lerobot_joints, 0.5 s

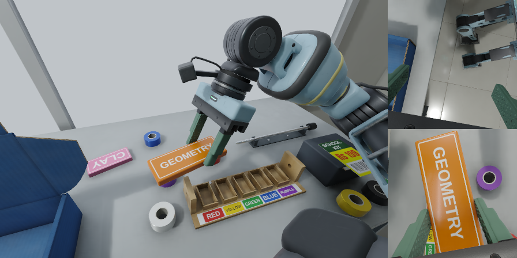R joints 115 61 -53 122 111 -93 -20, 427 -218 951, 4 43 -90, 100 -9 0, 58. L joints 125 55 -44 129 134 -101 -20, 311 187 1032, -14 -40 -90, -95 32 0, 110. Torso joints 276. Base. Head -36 36. Camera 223 -53 1192, 65 -47 -59, -59 -81 0
{"right_j1.pos": 114.7, "right_j2.pos": 61.3, "right_j3.pos": -52.5, "right_j4.pos": 122.4, "right_j5.pos": 111.1, "right_j6.pos": -92.9, "right_j7.pos": -20.0, "right_grip.pos": 52, "left_j1.pos": 125.3, "left_j2.pos": 55.5, "left_j3.pos": -43.8, "left_j4.pos": 129.2, "left_j5.pos": 134.1, "left_j6.pos": -100.6, "left_j7.pos": -20.4, "left_grip.pos": 100, "t1.pos": 276.4, "forward.pos": 0.0, "left.pos": 0.0, "turn_left.pos": 0.0, "pan.pos": -36.0, "tilt.pos": 36.1}

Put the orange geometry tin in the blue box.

{"right_j1.pos": 114.7, "right_j2.pos": 61.3, "right_j3.pos": -52.5, "right_j4.pos": 122.4, "right_j5.pos": 111.1, "right_j6.pos": -92.9, "right_j7.pos": -20.0, "right_grip.pos": 48, "left_j1.pos": 125.3, "left_j2.pos": 55.5, "left_j3.pos": -43.8, "left_j4.pos": 129.2, "left_j5.pos": 134.1, "left_j6.pos": -100.6, "left_j7.pos": -20.3, "left_grip.pos": 100, "t1.pos": 276.5, "forward.pos": 4.7, "left.pos": 61.2, "turn_left.pos": -3.8, "pan.pos": -36.0, "tilt.pos": 36.1}
